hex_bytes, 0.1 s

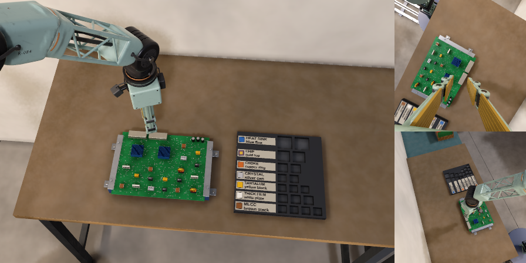R -158 1182 712, -1 100 0, -27 0 96, 46. Base. Camera 2223, -1 87 49, 100 1 0

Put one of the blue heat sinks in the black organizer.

7B177A87D8058068CABD8800800800
